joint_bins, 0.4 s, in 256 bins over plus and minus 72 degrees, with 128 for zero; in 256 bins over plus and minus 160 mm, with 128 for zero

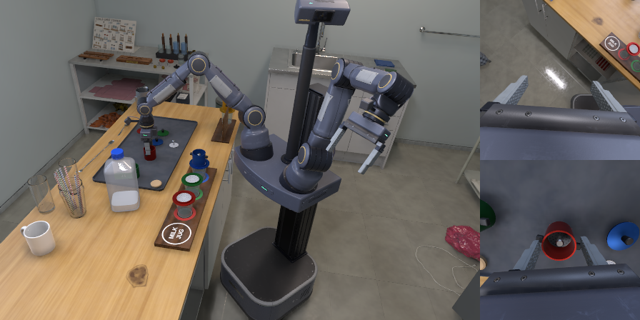R joints 22 36 -12 82 -12 52 8, 469 -468 61, 0 0 -100, -54 -84 0, 70. L joints 58 -22 3 81 19 88 -61, 274 457 470, 56 -4 -83, -8 -100 0, 110. Torso joints 577. Base. Camera 1010 888 992, -52 -63 -57, -80 60 6

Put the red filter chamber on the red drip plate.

128 127 128 128 128 129 128 121 128 128 128 128 128 128 128 255 128 128 128 128
